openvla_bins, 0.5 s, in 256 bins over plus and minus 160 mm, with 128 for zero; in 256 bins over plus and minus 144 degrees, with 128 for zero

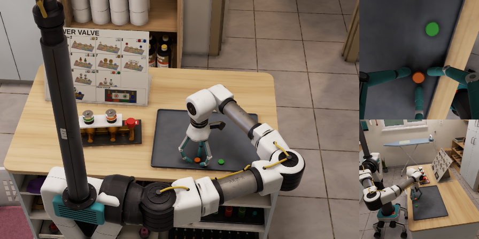R 64 147 1876, -1 68 74, -34 69 -64, 35, tips 0 -24 200, 20 12 200, -21 12 200. Base. Camera 1495, 1 -68 -74

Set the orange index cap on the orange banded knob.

128 128 128 128 128 128 24 128 136 128 122 124 128 135 124 128 128 128 128
